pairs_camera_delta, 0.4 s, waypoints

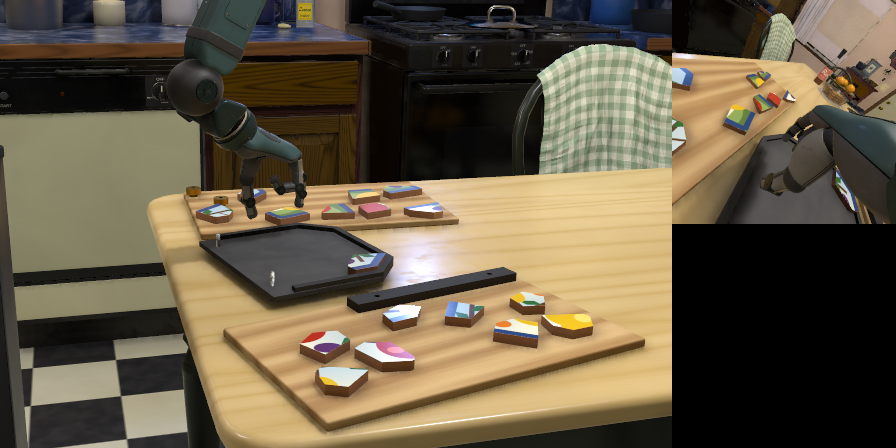R -90 -29 1401, 2 89 45, 90 -21 39, 40, tips 15 9 124, 15 85 125, 6 44 74. Base. Camera 1198, 2 -96 -29

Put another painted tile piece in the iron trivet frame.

position x=-104 y=-26 z=+108 rotation rx=-4.2 ry=-25.3 rz=-3.3 grip=-1 thumb thumb_x=+0 thumb_y=+1 thumb_z=+0 index index_x=+0 index_y=+0 index_z=+0 middle middle_x=+0 middle_y=+0 middle_z=+0 | base forward=+0 left=+0 turn_left=+0.0
